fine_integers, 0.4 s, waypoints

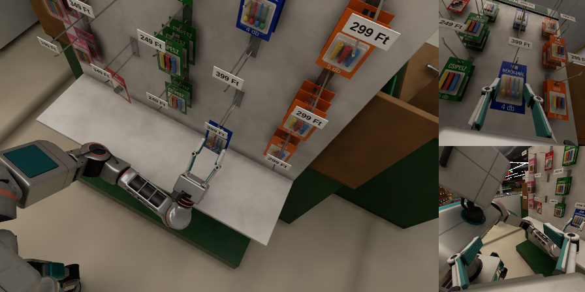R 453 -109 415, -27 95 -18, 95 29 11, 144. L 813 334 219, 58 53 63, 67 -74 0, 59. Camera 600 -57 1057, 25 41 -88, 94 -30 12
45328,-10912,41508,-10456,-15527,-10067,14388,81255,33437,21921,-10550,-4081,-22023,5938

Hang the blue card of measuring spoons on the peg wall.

45304,-10906,41541,-10398,-15558,-10076,14398,81182,33347,21874,-10552,-4077,-22022,8156
